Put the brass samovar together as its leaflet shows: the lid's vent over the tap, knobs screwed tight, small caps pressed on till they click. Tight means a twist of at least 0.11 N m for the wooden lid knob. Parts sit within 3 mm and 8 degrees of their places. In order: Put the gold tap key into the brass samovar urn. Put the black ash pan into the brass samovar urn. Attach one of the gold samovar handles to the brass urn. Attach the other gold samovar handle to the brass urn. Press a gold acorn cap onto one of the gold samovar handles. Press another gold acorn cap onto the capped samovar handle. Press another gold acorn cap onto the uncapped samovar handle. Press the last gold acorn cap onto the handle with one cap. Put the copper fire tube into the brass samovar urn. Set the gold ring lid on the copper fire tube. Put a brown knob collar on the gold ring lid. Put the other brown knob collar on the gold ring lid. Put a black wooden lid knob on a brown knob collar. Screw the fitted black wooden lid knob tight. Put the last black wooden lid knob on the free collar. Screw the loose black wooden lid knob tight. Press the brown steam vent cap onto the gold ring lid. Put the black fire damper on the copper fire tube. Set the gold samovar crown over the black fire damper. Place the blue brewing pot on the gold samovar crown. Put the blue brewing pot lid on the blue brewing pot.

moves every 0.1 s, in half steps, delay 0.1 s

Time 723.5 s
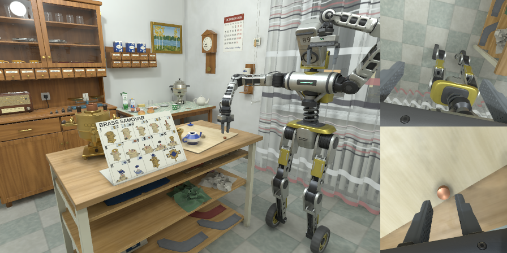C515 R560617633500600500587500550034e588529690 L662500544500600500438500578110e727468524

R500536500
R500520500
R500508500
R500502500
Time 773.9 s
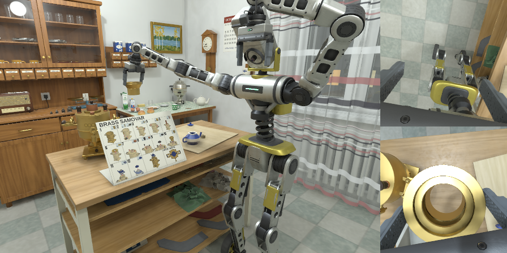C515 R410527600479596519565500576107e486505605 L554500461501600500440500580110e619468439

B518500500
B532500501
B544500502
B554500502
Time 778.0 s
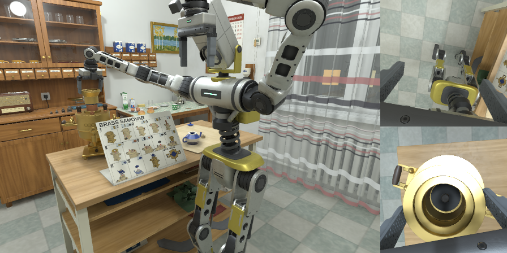C515 R357535572478596518564500577107e435511571 L504500420500600500439500579110e569468399

R500506500
R501506498
R501506498
hold
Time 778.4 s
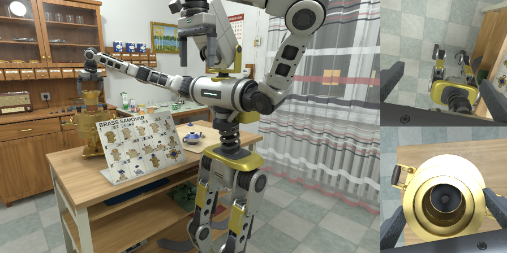C515 R357537572478596518564500577107e435512571 L504500421500600500439500579110e569468399

hold
hold
R502506501
R502516501
R500526500
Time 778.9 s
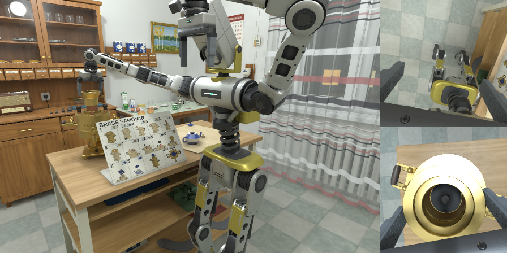C515 R357538572478596518564500577107e435512572 L504500420500600500439500579110e569468399

R499528497
R501526498
R503520499
R500510500
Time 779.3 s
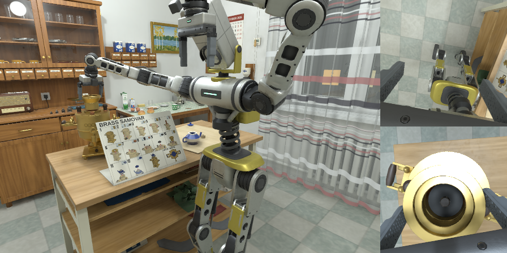C515 R357544572478596519564500577107e436515574 L504500420500600500439500579110e569468399

R500500500
hold
hold
R500502500500500500510
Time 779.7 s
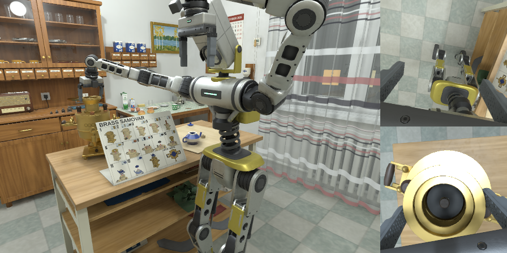C515 R357546572478596518564500577107e436516575 L504500420500600500439500579110e569468399

hold
R500500500
R500498500
R500494500
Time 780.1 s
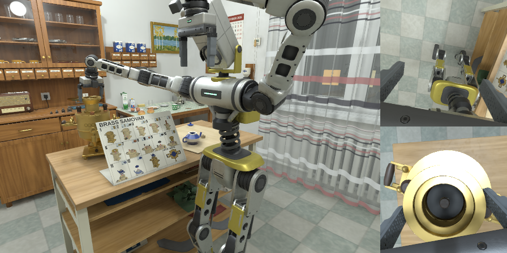C515 R357546572478596518564500577110e436516575 L504500420500600500439500579110e569468399

R500490500
R500484500
R500474500
R502462501498498499500
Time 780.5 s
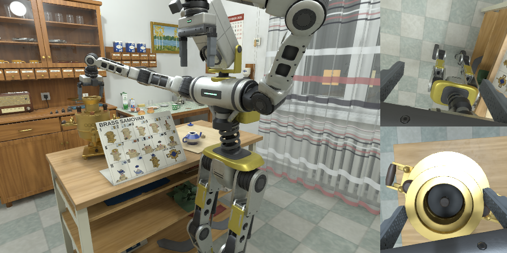C515 R357543572478596518564500577110e436515574 L504500420500600500439500579110e569468399

R510456502497486497500
R519458506496470494500
R534478512494450489500
R547498518493432482460
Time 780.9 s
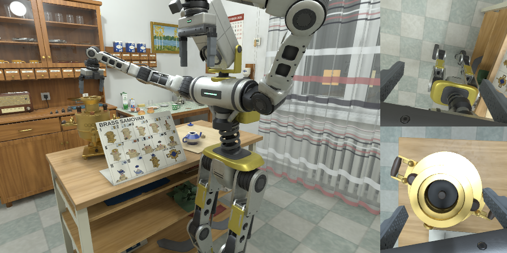C515 R361534573479597511546500589110e437512574 L504500420500600500439500579110e569468399

R552508520494424478460e520508528
R553508519496424479460e516502524
R546506515499434482472
R536506513502446486500
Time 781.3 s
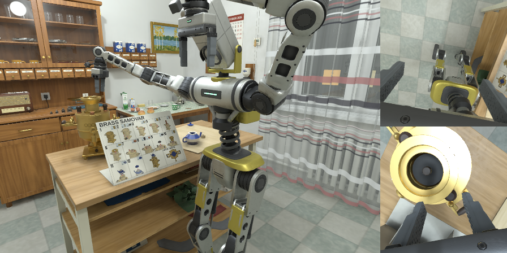C515 R371536577490600500500500600042e440514579 L504500420500600500439500579110e569468399

R529508513502452486500e508492508
R524520510503462488500e511494514
R517532507502474494500e510512517
R506548502502486496500
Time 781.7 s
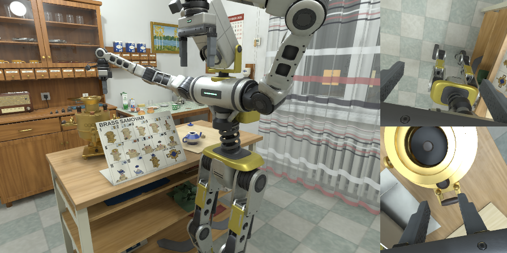C515 R376539579499600500469500595041e442514581 L504500420500600500439500579110e569468399

R496554500
R492550499
R494540498
R496522498
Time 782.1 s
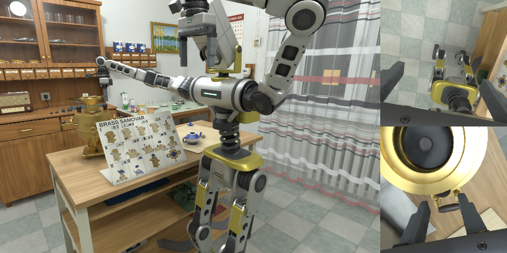C515 R376549579500600500465500594041e444518584 L504500420500600500439500579110e569468399

R498508499
hold
hold
R500482500
R500460500
